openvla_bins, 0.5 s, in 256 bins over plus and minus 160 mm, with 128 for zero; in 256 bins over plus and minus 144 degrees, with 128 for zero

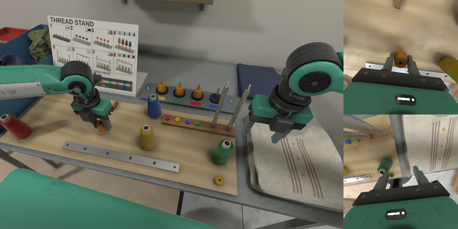R 239 56 441, -2 65 76, 97 18 -13, 70. L -250 40 585, -1 64 76, 98 17 -12, 37. Base. Head 15 50. Camera 537, 1 -64 -77

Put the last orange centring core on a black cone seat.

128 128 128 128 128 128 163 207 73 112 128 128 128 63 128 128 128 128 128
